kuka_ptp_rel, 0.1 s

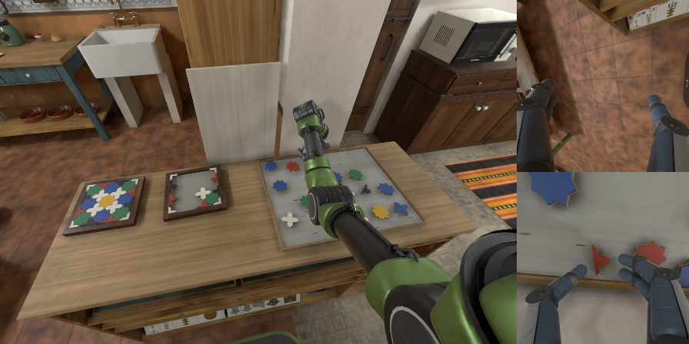R joints 9 50 57 -36 -91 -116, 736 -383 858, -1 2 -100, -19 98 2, 44, tips 0 -31 145, 12 30 147, -12 30 146. L joints 73 -21 119 0 -112 -1, 166 491 650, 13 42 -90, -27 -85 -44, 126, tips 0 75 145, 12 -74 147, -12 -74 146. Torso joints 494. Base. Head -12 47. Camera 111 -17 1499, 66 -14 -73, -21 -98 0

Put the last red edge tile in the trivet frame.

R: GRIP(44.5)
